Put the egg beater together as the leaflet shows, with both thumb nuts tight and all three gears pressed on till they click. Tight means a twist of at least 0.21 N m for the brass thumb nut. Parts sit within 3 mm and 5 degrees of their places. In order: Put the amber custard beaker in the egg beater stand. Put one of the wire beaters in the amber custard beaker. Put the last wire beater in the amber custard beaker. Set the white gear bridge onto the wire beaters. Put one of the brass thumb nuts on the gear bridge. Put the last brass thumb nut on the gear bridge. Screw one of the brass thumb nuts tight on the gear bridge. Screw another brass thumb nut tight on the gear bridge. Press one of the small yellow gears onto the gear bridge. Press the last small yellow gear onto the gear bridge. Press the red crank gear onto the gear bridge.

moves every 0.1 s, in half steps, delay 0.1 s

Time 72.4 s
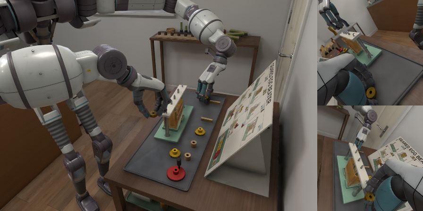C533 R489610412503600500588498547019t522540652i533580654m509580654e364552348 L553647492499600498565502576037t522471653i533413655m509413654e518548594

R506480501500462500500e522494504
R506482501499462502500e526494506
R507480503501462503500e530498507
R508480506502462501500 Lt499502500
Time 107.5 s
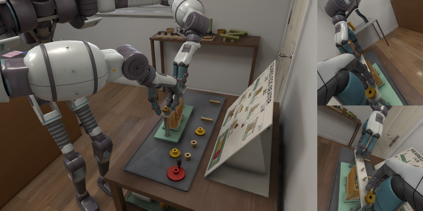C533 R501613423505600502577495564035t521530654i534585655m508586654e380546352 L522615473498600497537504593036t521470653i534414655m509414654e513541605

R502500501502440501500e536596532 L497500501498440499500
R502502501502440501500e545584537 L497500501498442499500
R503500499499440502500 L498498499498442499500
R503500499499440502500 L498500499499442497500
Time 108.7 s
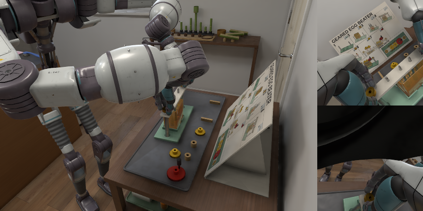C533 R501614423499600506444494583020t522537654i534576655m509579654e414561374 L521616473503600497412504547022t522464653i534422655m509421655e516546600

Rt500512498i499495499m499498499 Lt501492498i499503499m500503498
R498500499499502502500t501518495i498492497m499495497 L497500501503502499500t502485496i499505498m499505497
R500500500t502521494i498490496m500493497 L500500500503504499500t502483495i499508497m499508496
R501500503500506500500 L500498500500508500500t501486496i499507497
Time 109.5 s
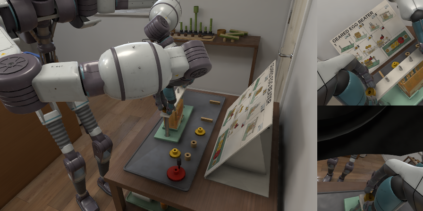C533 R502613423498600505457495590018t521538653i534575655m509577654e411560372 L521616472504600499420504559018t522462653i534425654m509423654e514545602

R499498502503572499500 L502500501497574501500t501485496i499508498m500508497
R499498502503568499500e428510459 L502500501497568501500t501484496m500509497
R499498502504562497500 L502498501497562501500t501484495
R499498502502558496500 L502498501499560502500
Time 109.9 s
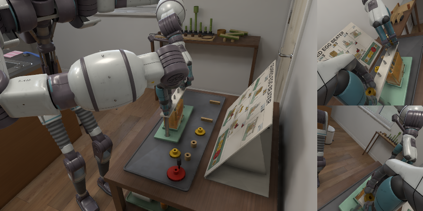C533 R501613423501600505515495599018t521538653i534575654m509577654e393563361 L521616473503600496467504594017t521462653i534425654m509423655e508542612

R499498502501558498500t504517496i498493498m500494498e445492472 L502500501499558502500
R501498503501558498500t504518495i498492498 L503500499499558502500
R501498503501558498500t504519494m499493497 L502498501499558502500
R499500502501558498500e457480478 L503498499499560502500
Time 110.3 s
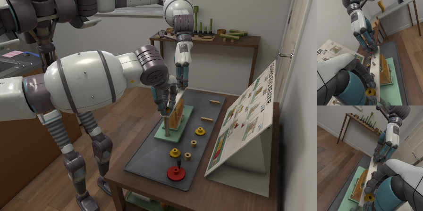C533 R501613423502600504550495586018t521538653i534575655m509577654e385562356 L522616473501600495503505600017t522462653i534425654m509423655e509542611

R499498502501560498500i498491497 L501498498499562502500e525502461
R499498502501562498500e473460483 L501498498501562503500
R499500502501562498500 L501498498502562501500
R499500502501564498500 L501498498502564501500
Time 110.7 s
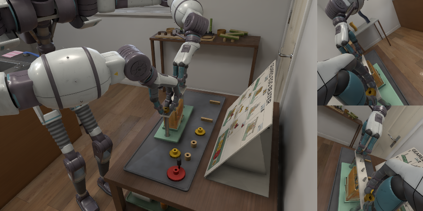C533 R501613423504600503582495557018t521538653i533575655m508577654e378556352 L522616473498600495545505589017t522462653i534425654m509423655e514542604

R499500502501566498500 L501498498502568501500
R499500502498570499500e510518507 L501498498503570499500
R499498502498574499500 L501498498503574499500
R502498501498584499500e544530523 L501498498503584499500e536508406
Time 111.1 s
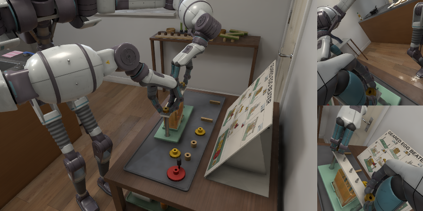C533 R501613423505600502599495512017t521539653i533575655m508577654e377557352 L522616472496600496582505557017t522462653i534425654m509423655e520546592

R502500501497592501500 L501498498503594499500
R502498501497598501500e583528544 L499498497503598499500e533498394
R502498501497598501500t504516496 L499498497505596498500t501485496i498507498e526490397
R500498500496570500500t502507499i500496499m500497499 L499498497505568498500t500493498i499503499m500503498
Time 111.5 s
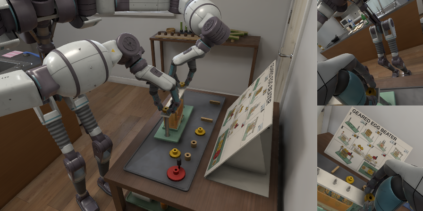C533 R501613423505600500586495449017t521539653i533575655m508577654e388564358 L521616472494600498600505496017t522462653i534425654m509424655e526547573

R500498500495530502500t499500500i500501500m500501500 L499498497505530498500t499500500i500499500m500499500
Rt500500499 L498498499504506497500t499501500
Rt500500499i500501500m500501500 Lm500499500
R498500499t500500499i500501500m500501500 Lt499500500i500499500m500499500
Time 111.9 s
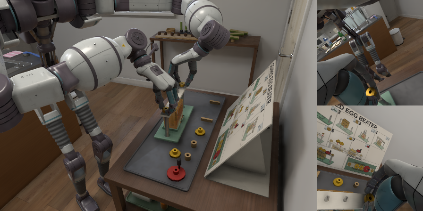C533 R501613423505600497567495426021t521537653i534576655m508579654e397566364 L521616472495600501594505467020t523464653i534423655m509422655e528546564

Rt500498500i500502500m500502500 Lt500501500i500498500m500498500
Rt500494501i499507500m500506500 Lt499505500i500493500m500494500
Rt500492501i500509500m500506500 Lt499508500i500491500m500493500
Rt500495500 Lt499506500i500493500
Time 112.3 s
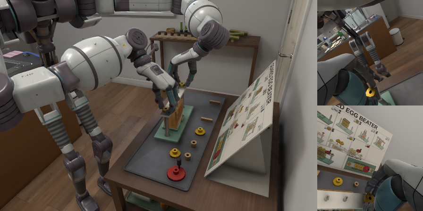C533 R501613423504600497567495426026t521534653i533579655m508582654e397566364 L521616472495600502594505467025t522466653i534421655m509419655e528546563

Rt500499500m501501500 Lt500502500
R500500500500480500500 L502500501500482500500t500499500
R498500499500442500500e445480463 L504500502500442500500e490496555
R495500497502412501500 L501498503500410500500
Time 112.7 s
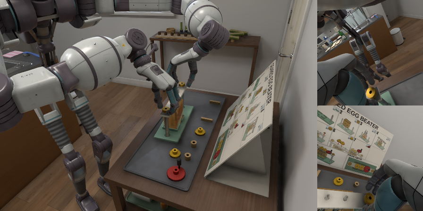C533 R501613423504600497571495429035t521530653i534586655m509586654e396566363 L521616472495600502596505471036t521471653i534414655m509414655e528546564

R494496499502400501500e410466451 L500496504500400500500
R496494498503404499500 L497496505497404501500
R499496497504414497500e445464472 L500498504496414500500
R502502496505424498500e466460479 L501502503497424501500
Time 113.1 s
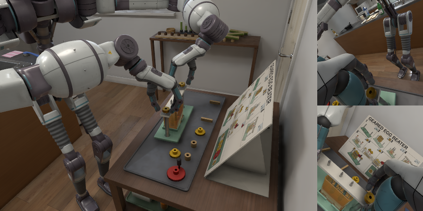C533 R501613423504600498600495496035t521530653i534586655m509586654e379557353 L522615472496600499590504544036t521470653i534414655m509414655e522545588

R503500495504430500500e483452485 L502500501497430501500
R503498495504434500500 L500498500496434500500
R502498496503436499500 L496498503496436500500
R501498498503438499500 L496498503497436501500
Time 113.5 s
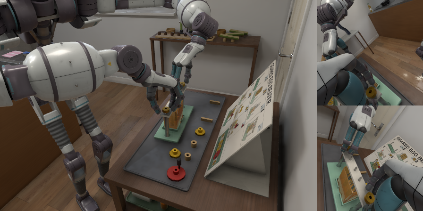C533 R501613423505600501592495540035t521530653i534586655m509586654e377550351 L522616473497600497562504578036t521470653i534414655m509414655e517543598

R503496499503438499500 L497498501498438499500e472482551
R504498500502438501500e526554519 L497500501498438499500
R504498500502440501500e535582530 L498500499498440499500
R502500501502440501500e541582535 L497502501498440499500
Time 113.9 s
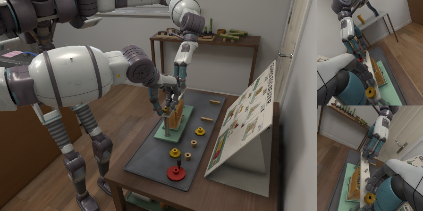C533 R501613423505600503565494576035t521530653i534586655m509586654e381555353 L522615473499600496521504598036t521470653i534414655m509414655e511540608

R502500501501440503500 L497500501498442499500
R502500501501440503500 L496498500498442499500
R504498502499442502500 L498498499499442497500
R504500502499440502500t500504500i500496500m500497500 L498500499499438497500t500497500i499504500m500504500
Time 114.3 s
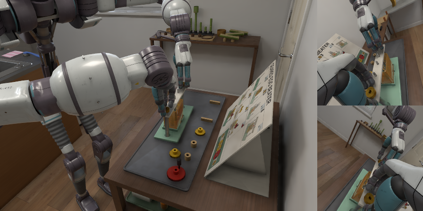C533 R501613423503600506527494596035t521530653i534586655m509586654e390566360 L521615473500600496479504598036t521470653i534414655m509414655e508540612

R503500499499434502500t500506500i500494500m500496500 L499500497499434497500t500495500i499506500m500506500e509520486
R503500499499430502500i500494500m500496500 L499500497499430497500t500495500i500506500m500506500
R504500502497422501500t500505500i500494500m500495500e582478547 L499500497501422498500t500495500i500506500m500506499
R503502504497410501500t500504500i500494500e592464554 L500500496501410498500t500496500i500506500m500506500
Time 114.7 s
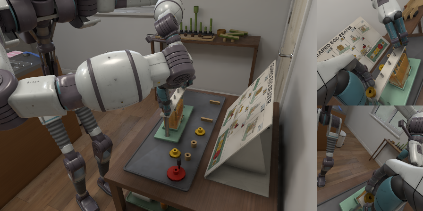C533 R501613423501600507481494598026t521535653i534581655m509582654e403566367 L521616473502600497437504578026t522466653i533419655m509419655e510543609

R503500504496416503500t500499500i500493500m500495501e581446549 L500500496501416498500t500496500i500501500m500506500
R504496502498452504500i500493499m500495500 L501498498502452496500t500499499i500502499m499501499
R499498502t500506498i499497498m500499499 L498500499502486496500t501491498i499504499m499503498
R498500499497502501500t501514496i498493497m499497497 L497500501501502498500t502484496i499508498m499505497
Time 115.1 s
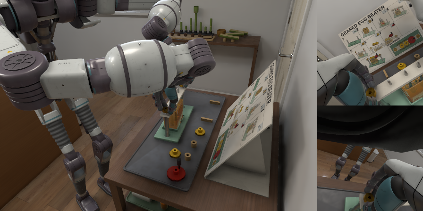C533 R502614423497600506434494575021t521535654i535576656m509577655e418558376 L521616473504600498407505536021t521465653i534423655m509423655e517549596

Rt502518495i498493497m499496497 Lt502481495i499509498m500507497
R500498500500504500500t502516496 L501500498500504500500t502483495i499509497
R499498502500518500500t502513497m500496499e484496486 L501500498500518500500t502482495i498510497m500509497
R497498501500552500500i499493498 L500500500500554500500
